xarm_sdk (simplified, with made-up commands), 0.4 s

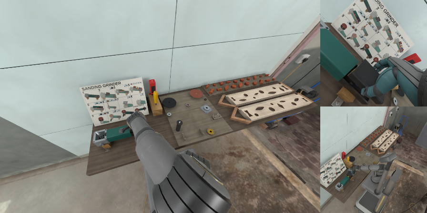R 373 181 121, 0 0 -100, 100 2 0, 54, tips 12 7 104, 17 73 105, 3 74 105. Base. Camera 14 139 674, 63 -17 -76, -27 -96 0
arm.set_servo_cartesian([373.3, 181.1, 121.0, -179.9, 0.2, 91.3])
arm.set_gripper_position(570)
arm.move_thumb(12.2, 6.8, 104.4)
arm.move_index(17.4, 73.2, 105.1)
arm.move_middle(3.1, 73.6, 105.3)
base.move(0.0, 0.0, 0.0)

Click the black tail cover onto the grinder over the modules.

arm.set_servo_cartesian([372.8, 180.4, 119.5, -179.9, -0.2, 91.0])
arm.set_gripper_position(415)
arm.move_thumb(13.8, 36.5, 98.5)
arm.move_index(16.9, 53.3, 103.1)
arm.move_middle(3.3, 62.9, 103.9)
base.move(-0.1, 0.1, 0.0)
